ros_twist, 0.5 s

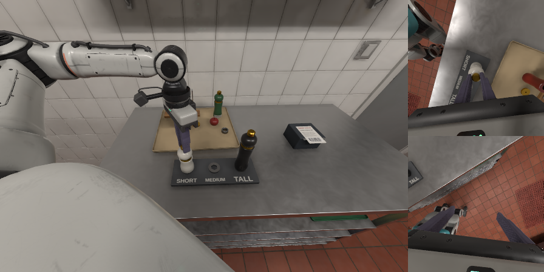R 396 -351 324, 0 0 -100, 0 -100 0, 128. L 358 292 157, 0 0 -100, 38 92 0, 24. Base. Head 36 43. Camera 137 48 504, 59 43 -68, 59 -81 0

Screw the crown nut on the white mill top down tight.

right_twist: {linear: {x: 0.000, y: 0.000, z: 0.000}, angular: {x: 0.00, y: 0.00, z: 0.00}}
right_gripper: {position: 0.128}
left_twist: {linear: {x: -0.001, y: 0.001, z: 0.000}, angular: {x: -0.01, y: 0.00, z: -2.06}}
left_gripper: {position: 0.018}
cmd_vel: {linear: {x: 0.000, y: 0.000}, angular: {z: 0.000}}
head: {pan: 0.00, tilt: 0.00}
